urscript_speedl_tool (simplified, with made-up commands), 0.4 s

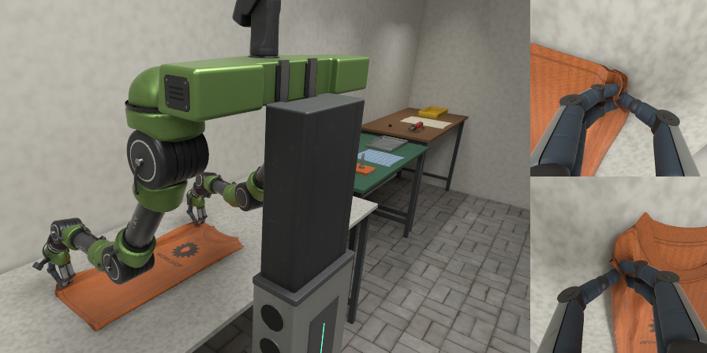R -282 833 1547, -1 100 1, 79 1 -61, 0, tips 0 -6 140, 12 9 144, -12 9 144. L -660 833 1087, -1 100 1, -90 -2 43, 0, tips 0 7 141, 12 -7 143, -12 -6 143. Base. Camera 1670, 1 36 93, 100 -3 0

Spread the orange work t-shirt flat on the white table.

right: speedl(in_tool([0.003, 0.024, -0.101, -0.02, 0.00, -0.02]), a=5)
right: rq_move(255)
right: set_thumb([0.000, 0.003, -0.002])
right: set_index([0.000, 0.000, 0.000])
right: set_middle([0.000, -0.003, 0.000])
left: speedl(in_tool([0.014, -0.022, -0.102, 0.04, 0.02, -0.02]), a=5)
left: rq_move(255)
left: set_thumb([0.000, 0.000, 0.000])
left: set_index([0.000, 0.000, 0.000])
left: set_middle([0.000, 0.000, 0.000])
set_base([0.000, 0.000, 0.000])
